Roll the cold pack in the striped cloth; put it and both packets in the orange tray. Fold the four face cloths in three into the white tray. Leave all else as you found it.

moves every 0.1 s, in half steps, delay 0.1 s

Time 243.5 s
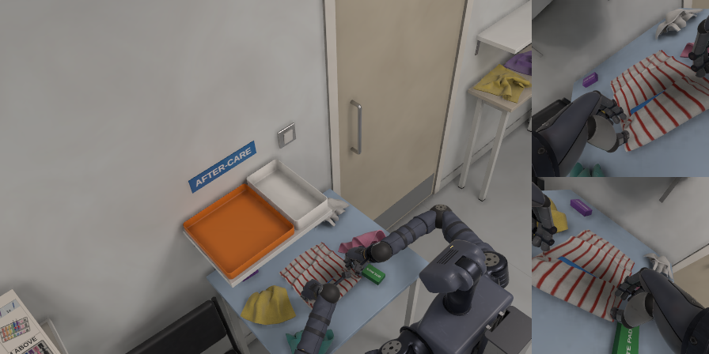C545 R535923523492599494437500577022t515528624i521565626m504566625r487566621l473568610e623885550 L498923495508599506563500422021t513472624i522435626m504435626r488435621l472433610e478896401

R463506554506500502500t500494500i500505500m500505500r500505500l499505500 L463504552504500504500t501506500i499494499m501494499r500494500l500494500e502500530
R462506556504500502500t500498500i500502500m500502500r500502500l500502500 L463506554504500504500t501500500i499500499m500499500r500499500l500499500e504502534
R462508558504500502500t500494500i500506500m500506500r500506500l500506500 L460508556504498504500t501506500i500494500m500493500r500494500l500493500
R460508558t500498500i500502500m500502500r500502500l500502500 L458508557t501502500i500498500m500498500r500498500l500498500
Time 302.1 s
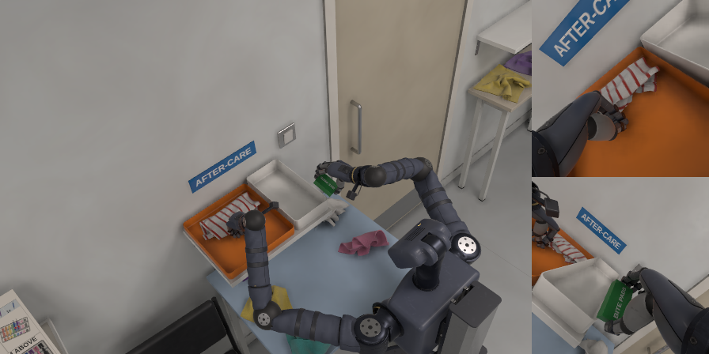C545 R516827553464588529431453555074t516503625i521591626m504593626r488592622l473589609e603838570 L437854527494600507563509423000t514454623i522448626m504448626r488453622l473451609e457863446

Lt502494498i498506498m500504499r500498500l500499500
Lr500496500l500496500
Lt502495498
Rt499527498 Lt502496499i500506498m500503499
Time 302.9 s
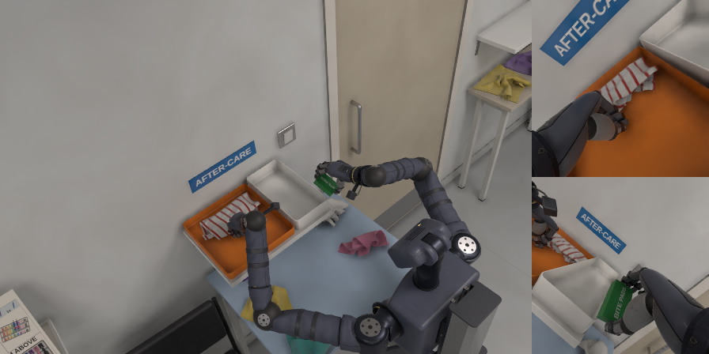C545 R516827553464588529431453555074t515503625i521591626m504593626r488592622l473589609e603838570 L438854526495600507563509423000t514455624i522448626m504449626r488449622l473447609e457863445

L500488500t501508500i500495500m500494500r500493500l500494500e502494504
L500482502t501509501i500494500m500492501r500493500l500494500e503490510
L502478502t501509501i500492500m500493500r500494500l500494500e503488508
L500478502t500506500m500495499r500495500l500494500e503484508
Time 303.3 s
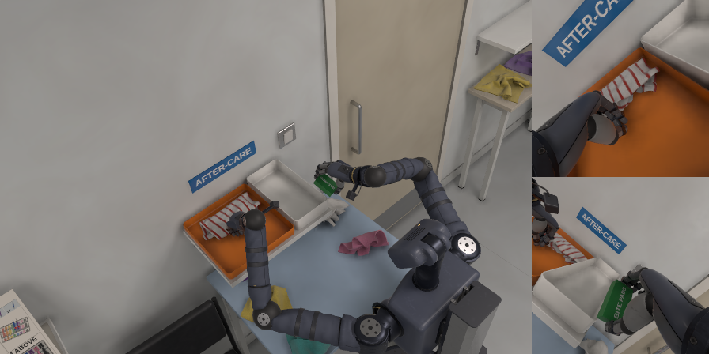C545 R516827553464588529431453555074t515503625i521591626m504593626r488592622l473589609e603838570 L438852526495600507563508423002t515461624i521444626m504444626r488443621l473442609e457861446

L498480502t500506500i500494499m500494499r500494500l500493500e503486508
L498484502e502486504
L498484504t500506500i500495500m500495500r500495500l500495500e502484504
L498486506t500504500e503488508
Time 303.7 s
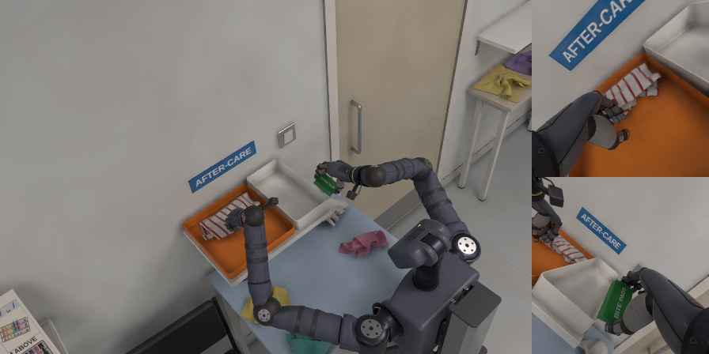C545 R516827553464588529431453555074t515503625i521591626m504593626r488592622l473589609e603838570 L437848526495600507563508423017t515469624i521437625m504437625r488436621l473434609e457858447

L495486510t500505500i500495500m500495500r500495500l500495500
L493484514
L493484516498500500500t500505500i500495500m500495500r500495500l500495500
L493488516
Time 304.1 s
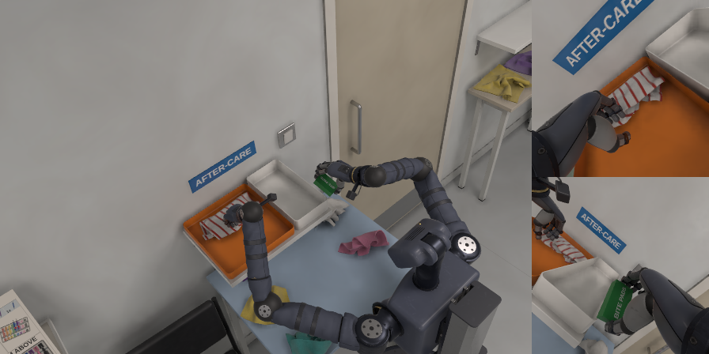C545 R516827553464588529431453556074t515503625i521591626m504593626r488592622l473589609e603838570 L436845528495600507563508423028t515474624i521431625m504431625r487431621l473429609e458855450

L493488516t500506500i500495500m500495500r500495500l500495500
L491492517500500500500l500497500
L491494517t500506500i500495500m500495500r500495500l500495500
L491496515
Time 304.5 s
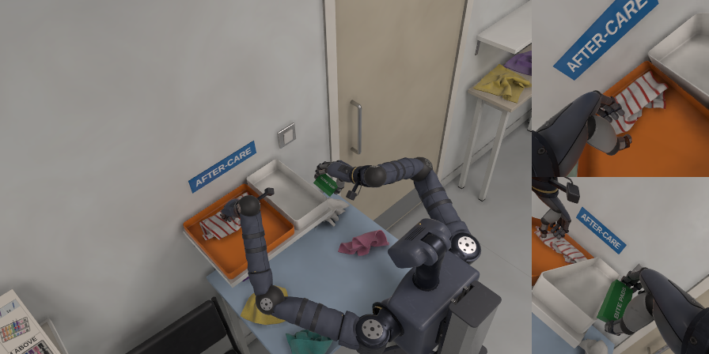C545 R516827553464588529431453555074t515503625i521591626m504593626r488592622l473589609e603838570 L434842532495600506563507423039t515480624i521426625m504426625r487426622l473423609e460851454

L491496517500500500500t501505500i500495500m500495500r500495500l500495500
L489498517
L489498519t500505500i500495500m500495500r500495500l500496500
L489498519500498500500l500497500
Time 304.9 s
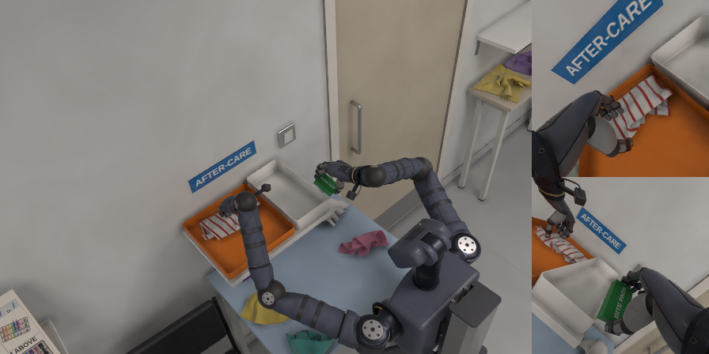C545 R516827553464588529431453555074t515503625i521591626m504593626r488592622l473589609e603838570 L432842536496600505563507423050t515486624i521420625m504420625r487420622l473418609e462849457

L487498519t500505500i500495500m500495500r500495500l500495500
L487498521
L487498521498500500500t500505500i500495500m500495500r500495500l500496499
L489498521
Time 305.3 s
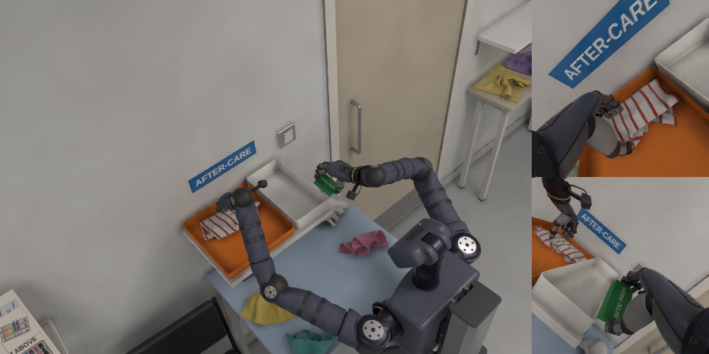C545 R516827553464588529431453555074t515503625i521591626m504593626r488592622l473589609e603838570 L429841540496600505564506423061t515491624i521415625m504415625r487415622l472412609e465846461

L489500519500498500500t500505500i500495500m500495500r500495500l500497499
Rt501527498 L489498519t500504500l500499500
L489500519500498500500t500506500i500495500m500495500r500495500l500495499
L489502517t500504500
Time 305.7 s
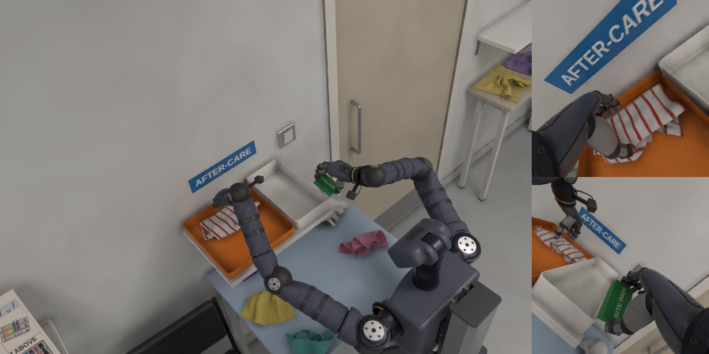C545 R516827553464588529431453555074t515503625i521591626m504593626r488592622l473589609e603838570 L426841545497600504564505423072t515496624i521409625m504409625r487409622l472409608e469842466

L489506517498500500500t500505500i500496500m500495500r500495500l500495498
L489508515498498498500
L493510514t500503500i500497500m500497500r500497500
L495508510
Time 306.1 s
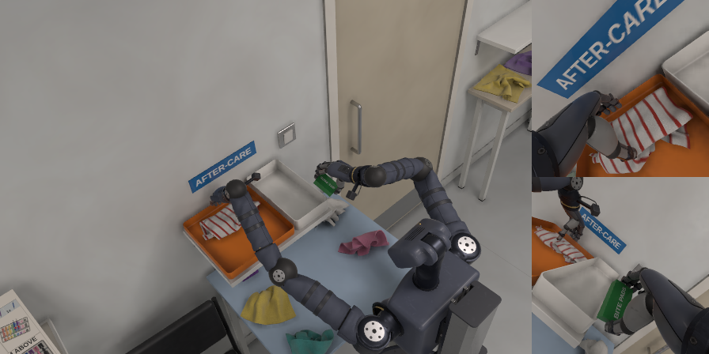C545 R516827553464588529431453555074t515503625i521591626m504593626r488592622l473589609e603838570 L424842548498600503565504424083t515502624i521405625m504404625r487404622l472403606e473838470

hold
hold
L500500500
hold
